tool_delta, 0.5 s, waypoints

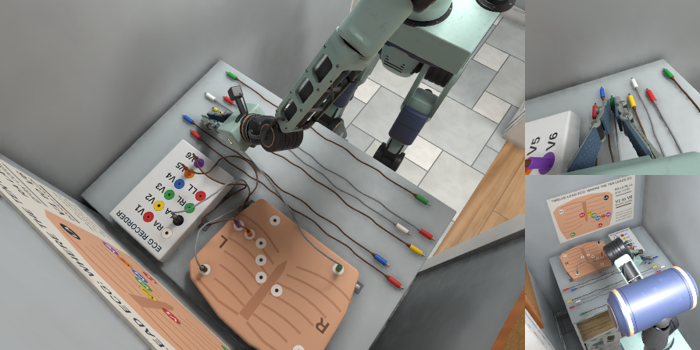R -174 790 489, -63 60 50, 64 3 77, 11. Base. Camera 828, -5 92 39, 100 5 0

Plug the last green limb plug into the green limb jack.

R577462419491460547489 B500500500
